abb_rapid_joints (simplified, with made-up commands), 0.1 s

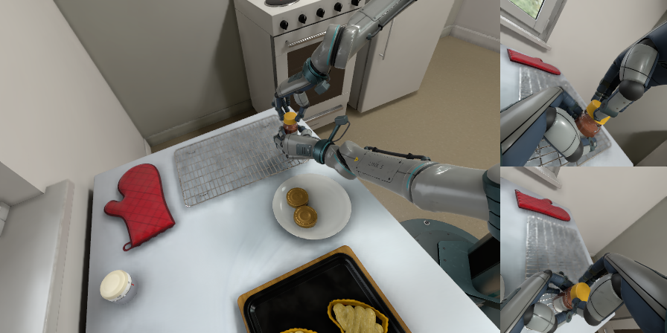R joints 110 -1 56 63 -75 -63 89, 672 77 903, 1 0 -100, 100 -3 1, 30, tips 15 26 121, 20 69 123, 4 72 123, -13 65 119, -27 67 108. L joints 90 42 54 93 -49 42 24, 679 73 853, 48 -83 -28, -87 -48 -6, 33, tips 13 -19 122, 16 -66 122, 3 -67 123, -14 -68 119, -28 -62 108. Torso joints 745. Camera 502 616 1352, 35 -56 -75, -92 -37 -15
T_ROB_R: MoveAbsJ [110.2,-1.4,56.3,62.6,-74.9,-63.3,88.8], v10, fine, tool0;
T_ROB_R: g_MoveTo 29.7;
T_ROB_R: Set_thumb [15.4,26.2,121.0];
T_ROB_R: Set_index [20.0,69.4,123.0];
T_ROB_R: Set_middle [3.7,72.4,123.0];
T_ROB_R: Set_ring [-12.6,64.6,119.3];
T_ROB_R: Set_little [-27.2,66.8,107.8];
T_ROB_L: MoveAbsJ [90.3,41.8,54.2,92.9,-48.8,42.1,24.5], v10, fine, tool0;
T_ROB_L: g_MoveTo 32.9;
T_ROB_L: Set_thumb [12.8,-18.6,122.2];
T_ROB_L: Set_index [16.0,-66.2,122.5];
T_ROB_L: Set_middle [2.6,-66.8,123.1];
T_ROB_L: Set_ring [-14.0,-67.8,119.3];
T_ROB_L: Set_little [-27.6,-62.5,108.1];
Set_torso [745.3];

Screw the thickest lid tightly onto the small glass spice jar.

T_ROB_R: MoveAbsJ [108.3,-12.2,52.7,49.0,-64.2,-80.5,110.7], v600, fine, tool0;
T_ROB_R: g_MoveTo 14.4;
T_ROB_R: Set_thumb [20.3,66.1,100.3];
T_ROB_R: Set_index [19.7,39.8,113.4];
T_ROB_R: Set_middle [4.6,57.5,117.7];
T_ROB_R: Set_ring [-12.6,64.0,119.3];
T_ROB_R: Set_little [-27.5,66.3,107.8];
T_ROB_L: MoveAbsJ [90.3,42.0,54.2,93.1,-48.9,42.2,24.6], v20, fine, tool0;
T_ROB_L: g_MoveTo 17.7;
T_ROB_L: Set_thumb [17.4,-66.7,99.2];
T_ROB_L: Set_index [19.5,-38.9,113.5];
T_ROB_L: Set_middle [4.4,-52.2,116.8];
T_ROB_L: Set_ring [-12.3,-63.3,118.1];
T_ROB_L: Set_little [-27.7,-62.3,108.1];
